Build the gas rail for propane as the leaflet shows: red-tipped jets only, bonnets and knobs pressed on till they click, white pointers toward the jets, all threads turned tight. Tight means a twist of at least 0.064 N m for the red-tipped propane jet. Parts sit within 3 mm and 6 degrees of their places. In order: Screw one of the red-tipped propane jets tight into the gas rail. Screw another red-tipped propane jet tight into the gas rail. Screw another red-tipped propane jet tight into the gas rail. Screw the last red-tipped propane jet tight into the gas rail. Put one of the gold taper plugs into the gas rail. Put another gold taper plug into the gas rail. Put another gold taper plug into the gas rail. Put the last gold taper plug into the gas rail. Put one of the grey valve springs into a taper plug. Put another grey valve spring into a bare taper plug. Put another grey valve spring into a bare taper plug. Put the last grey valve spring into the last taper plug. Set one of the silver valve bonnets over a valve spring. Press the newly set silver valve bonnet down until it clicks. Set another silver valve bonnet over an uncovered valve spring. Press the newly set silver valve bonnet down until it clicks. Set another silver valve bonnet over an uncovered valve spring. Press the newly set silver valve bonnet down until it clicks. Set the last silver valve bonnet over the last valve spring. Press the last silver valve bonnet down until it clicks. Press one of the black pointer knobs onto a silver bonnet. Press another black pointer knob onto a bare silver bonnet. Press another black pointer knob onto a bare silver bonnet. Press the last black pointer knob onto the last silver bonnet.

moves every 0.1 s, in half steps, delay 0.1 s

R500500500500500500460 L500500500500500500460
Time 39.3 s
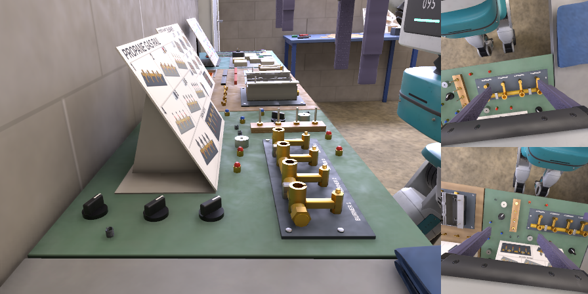C523 R537514474500600500496500400128e581459534 L554529397500600500496500400128e574473325

R505512496500494500460 L490508506500498500460
R514528491500486500460 L477520517500496500460
R525550484500478500500 L458536532500494500500
R536570476500468500500 L440552545500490500460
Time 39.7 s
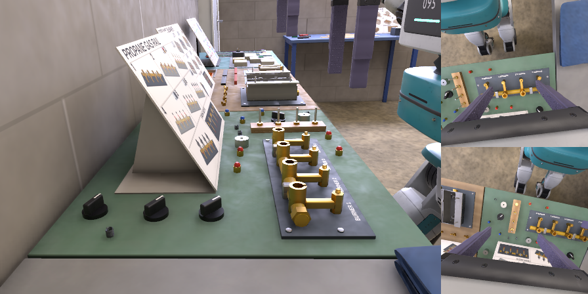C523 R539518472500600500503500400120e581460534 L550532399500600500498500400107e572473327

R540584472500460500460e486524506 L429562552500488500460
R544590469498456499460e483524502 L422566556501488503460
R547592468498456499460e477528497 L420568557501486503460
R547594468500456500479e472530489 L419570558501486503460
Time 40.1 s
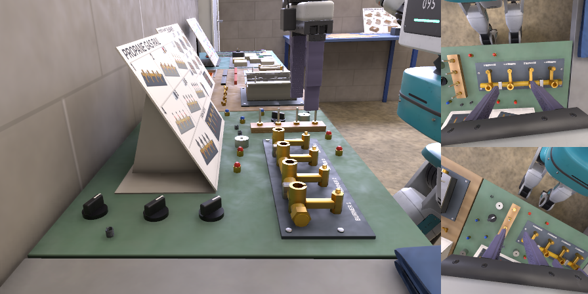C523 R549537466500600500534500406038e577465535 L535545411501600500507500400080e561477339

R547594468500456500500e468532483 L418570560501488503460
R547592468498456499500e466532475 L419570558501488503479
R544586469498458499500 L425564555501488503500
R539576473500464500500 L433556548501488503500
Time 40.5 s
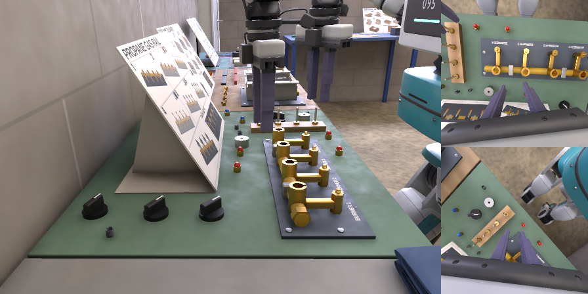C523 R559558459500600501563500423027e570472532 L517561424501600499517499401042e552485356

R529556479500472500500 L449542536501490503500
R518536487498482499500 L466528525
R510520494498490499500 L481514515503498504500
hold
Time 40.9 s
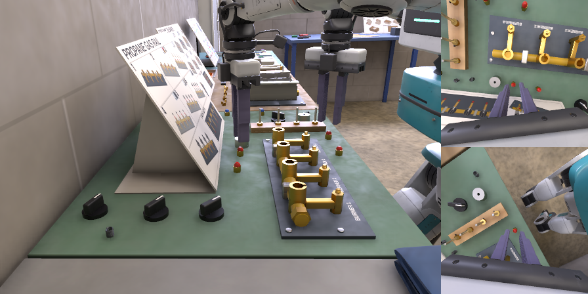C523 R565569455500600500577500436027e564478526 L508569432501600499522499403027e548492369

hold
L500500500500500500500
R500500500
L500500500
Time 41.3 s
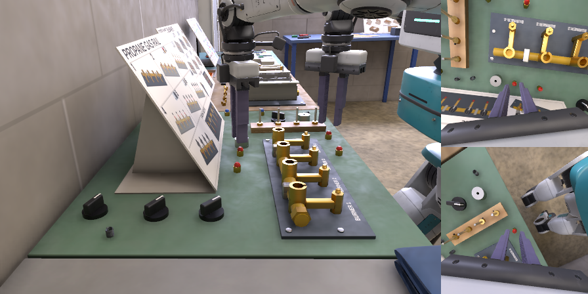C523 R565569455500600500577500437027e564478526 L507569432500600500523500403027e548493369

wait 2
L500520500e500504500
L500540500500502500500e499510502
L502542501e498520499
L502530501e498518499
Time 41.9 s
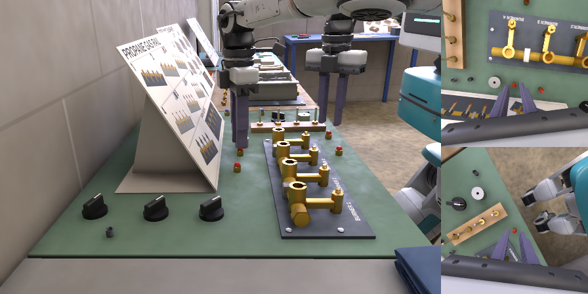C523 R565569455500600500577500437027e564478526 L507574432500600500522500403027e548494370

L500520500e499508502
L500512500
hold
hold
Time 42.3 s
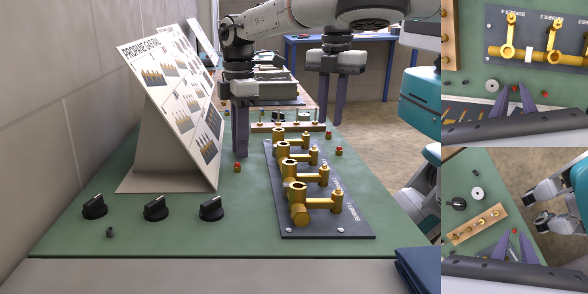C523 R565569455500600500577500437027e564478526 L507579432500600500522500402027e548497370

L500500500500500500473
hold
hold
hold
hold
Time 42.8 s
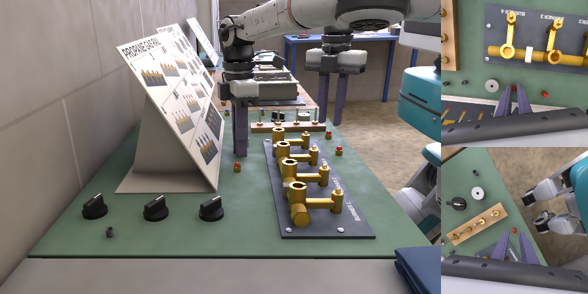C523 R565569455500600500577500437027e564478526 L507579432500600500522500402013e548497370

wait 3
L501478498500494500500
L503456495500486500500
L515436481500472500500
L531428467500462500500
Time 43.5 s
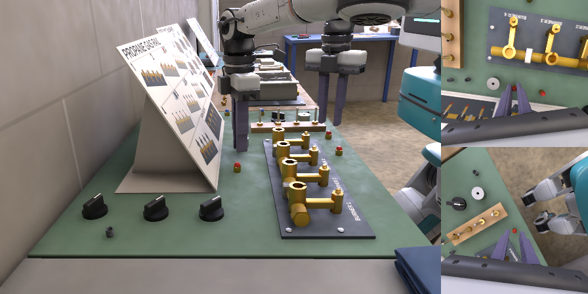C523 R565569455500600500577500437027e564478526 L508574431500600500527500404013e548494369

L550442445500454500500e524452426
L564466428501452498500e531458412
L571486418501450498500
L577496416499450497500
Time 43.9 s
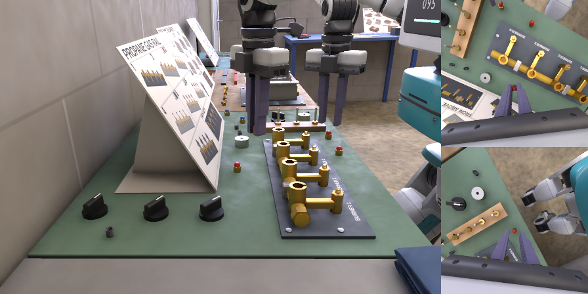C523 R565569455500600500577500437027e564478526 L518562420499600501557501418013e553484353

L578502415499450497500
L574502417499450497500
L566502424499456497500
L556502437499464497500
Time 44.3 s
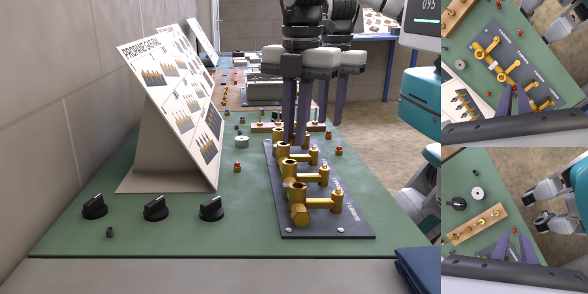C523 R565569455500600500577500437027e564478526 L534561401498600501584502446013e563482332

L540502456499474497500
L524502472499484497500e523496478
R500500500 L512502486499492497500
hold
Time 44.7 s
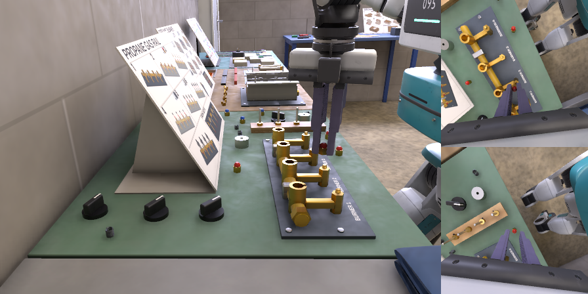C523 R565569455500600500577500437027e564478526 L543562391499600501593501464013e572482322

hold
hold
hold
L501508503
L503516506
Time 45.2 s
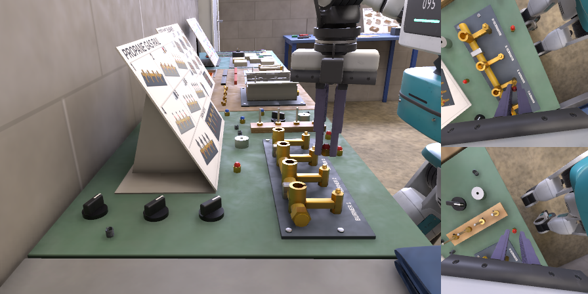C523 R565569455500600500577500437027e564478526 L544562390500600500594500465013e572482322

L504520505
L501520503
L500518500
L500514500
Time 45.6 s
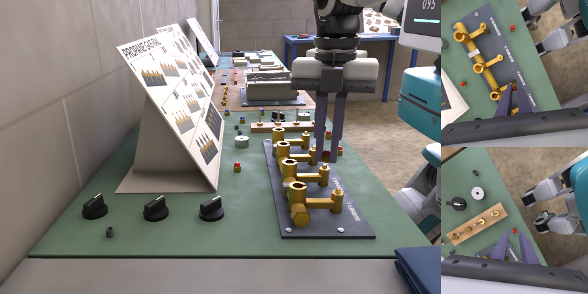C523 R565569454500600500577500437027e564478526 L544566391500600500594500465013e571484322

L500510500
L500508500
hold
hold
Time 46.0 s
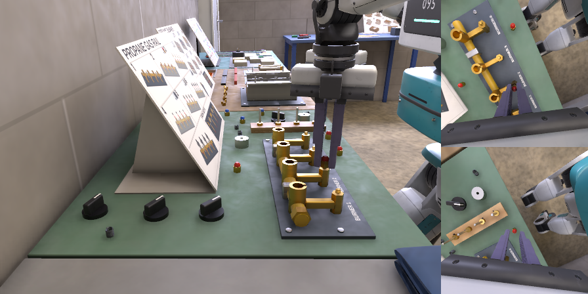C523 R565569455500600500577500437027e564478526 L544568391500600500594500465013e570484322

L503504499498544499500
L503504499498590499500
L503504499500606500500e498508499
L503504499500608500500
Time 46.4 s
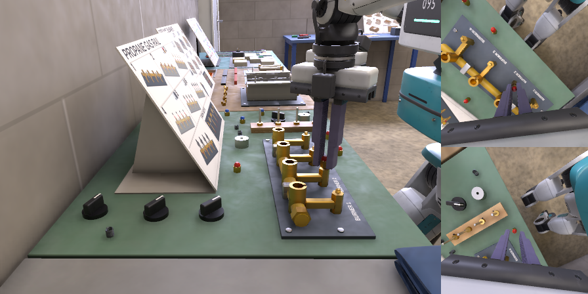C523 R565569455500600500577500437027e564478526 L544568391500600500570500429013e570486322

L503504499498608499500
L503502499498608499500e497506501
L503502499498608499500
L503502499498608499500
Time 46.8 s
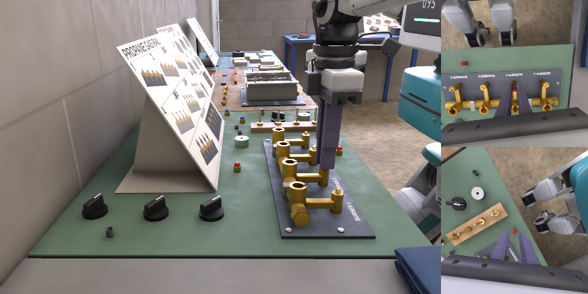C523 R565569455500600500577500437027e564478526 L544568391499600500496500400013e570487322

L503502499500608500500e500506500
L503502499500608500500
L503502499498608499500
L501502498498608499500e497506501
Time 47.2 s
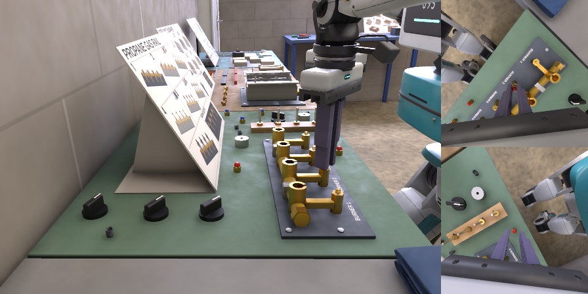C523 R565569455500600500577500437027e564478526 L544568391499600500424500435013e570489321

L501502498498606499500
L501502498498606499500
L501502498500606500500e500504500
L501502498500608500500
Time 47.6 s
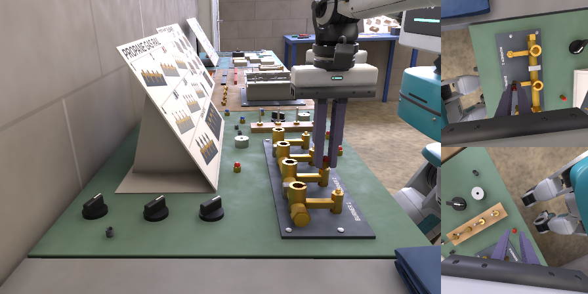C523 R565569455500600500577500437027e564478526 L544568391500600500401500512013e569491321

L501502498498608499500
L501502498500606500500e500504500
L501502498500606500500
L501502498500606500500
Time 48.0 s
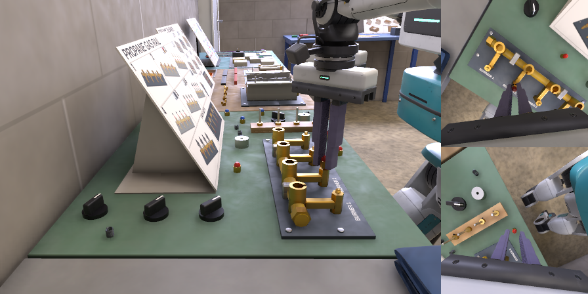C523 R565569455500600500577500437027e564478526 L544568391500600500441500581013e569491321

L501502498500606500500
L501502498500606500500e499502502
L501502498500608500500
L501502498500608500500
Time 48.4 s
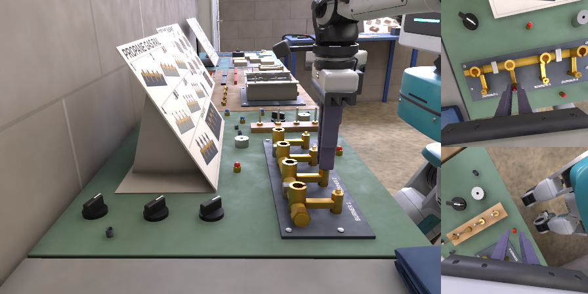C523 R565569455500600500577500437027e564478526 L544568391500600500519500598013e569493321

L501502498500606500500e499504502
L501502498500598500510
L501502498500562500509
hold
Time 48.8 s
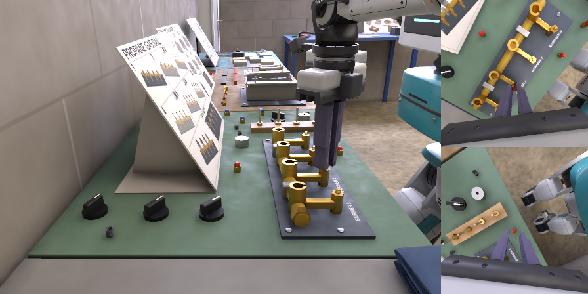C523 R565569455500600500577500437027e564478526 L544568391500600500581500559013e569494321

L500500500
L499498502499492502500
L499500502499452502500
L500500500500408500500e499494502
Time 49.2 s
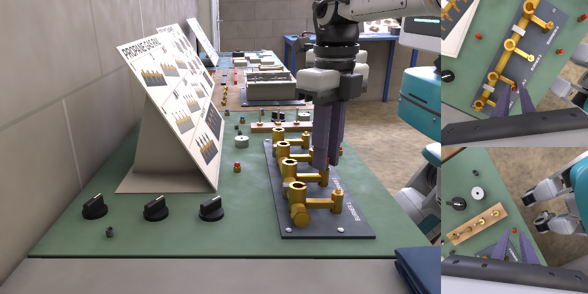C523 R565569454500600500577500437027e564478526 L544568391499600500578501562022e569494321

L500500500501390498500
L500500500500386500500e501490503
L500500500500386500500
L500498500500386500500
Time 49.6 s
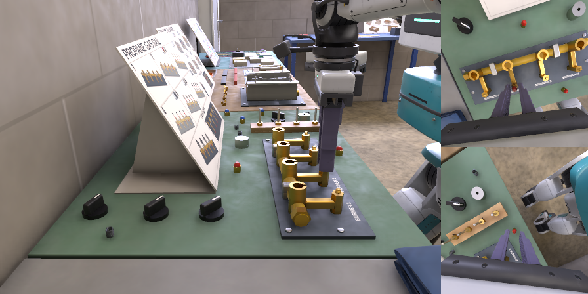C523 R565570454500600500577500437027e564478526 L544568391500600500507500600022e569493321

L500500500500386500500e499494502
L500500500500386500500
L500500500500388500500
L500500500500388500500e501490503
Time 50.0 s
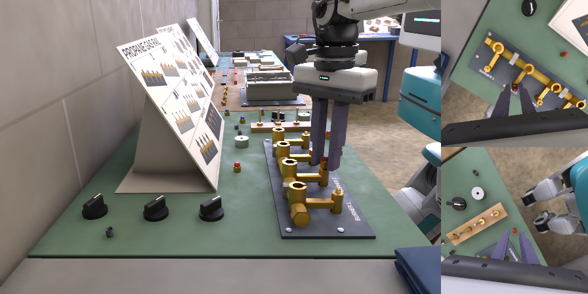C523 R565569455500600500577500437027e564478526 L544568391500600500428500569022e569492321

L500500500500386500500
L500500500500386500500
L500500500500386500500e501490503
L500500500500386500500
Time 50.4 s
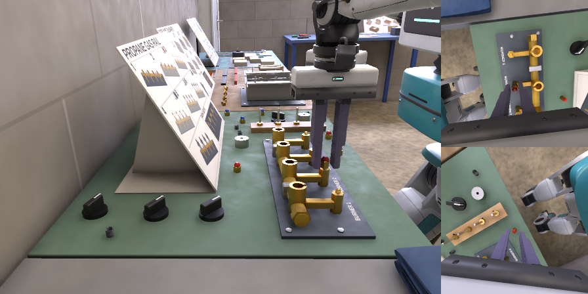C523 R565569454500600500577500437027e564478526 L544568391500600500401500489022e570490321

L500500500500386500500
L500500500500388500500
L500500500500388500500e500488504
L500500500500386500500
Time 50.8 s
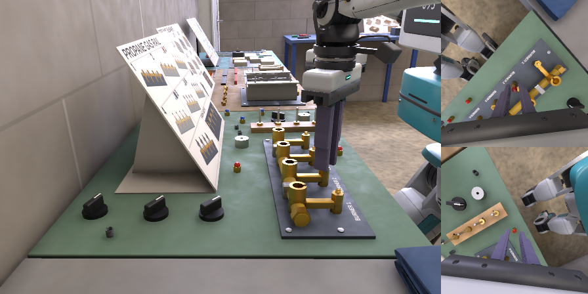C523 R565569454500600500577500437027e564478526 L544568391500600500453500411022e570488322

L500500500500386500500
L500500500501386498500e501490503
L500500500500386500500
L500500500500386500500
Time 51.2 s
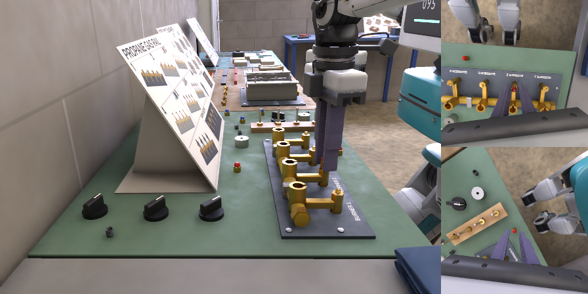C523 R565569454500600500577500437027e564478526 L544568391500600500528500404022e570487322

L500500500500388500500e502490501
L500500500500396500500
L500500500502434501500
L500500500502478501478
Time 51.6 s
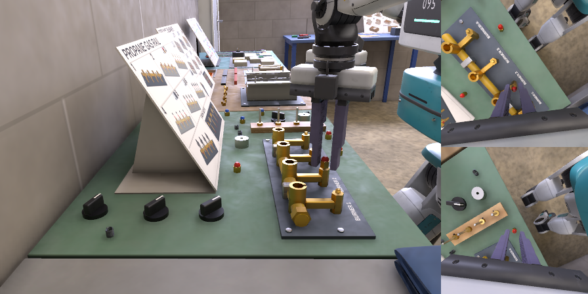C523 R565569455500600500577500437027e564478526 L544568391500600500588500453022e570485323

L500500500500498500500
hold
hold
L501500498500500500500
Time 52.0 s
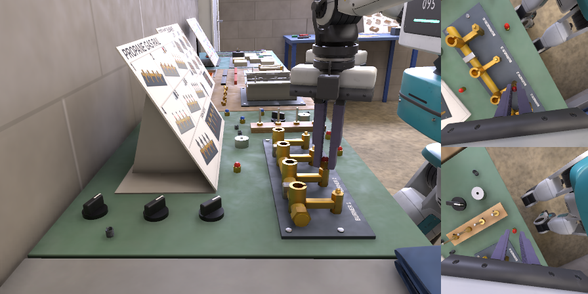C523 R565569455500600500577500437027e564478526 L544568391500600500590500456013e570485323

hold
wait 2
L501500498500548500500
L501500498500596500500e498508499
L501500498498612499500
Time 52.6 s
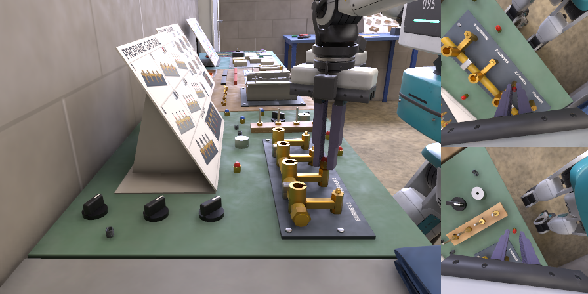C523 R565569455500600500577500437027e564478526 L544568391500600500576500435013e570485322

L501500498498616499500e498506499
L501500498500616500500
L501500498500614500500
L501500498498614499500e497504501
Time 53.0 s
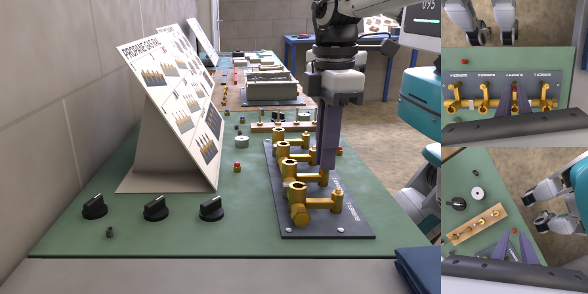C523 R565569455500600500577500437027e564478526 L544568391500600500488500401013e570488322

L501500498500612500500
L501500498500612500500
L501500498498614499500e497504501
L501500498498614499500
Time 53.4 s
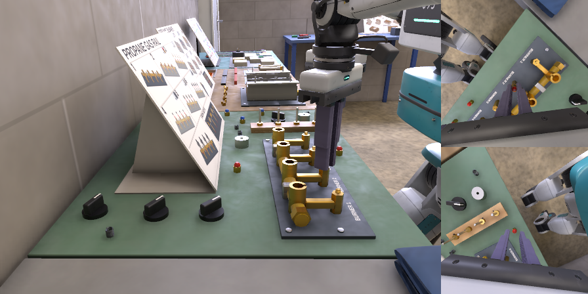C523 R565569455500600500577500437027e564478526 L544568391500600500423500436013e570489321

L501500498499614502500
L501500498500614500500e500502500
L501500498500614500500
L501500498500614500500
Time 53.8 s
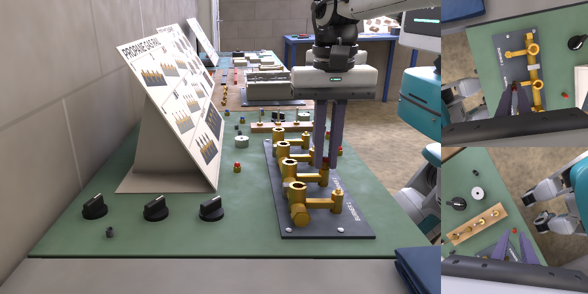C523 R565569455500600500577500437027e564478526 L544568391500600500402500518013e569490321

L501500498498612499500e497504501
L501500498499612502500
L501500498500614500500
L501500498498614499500e497504501
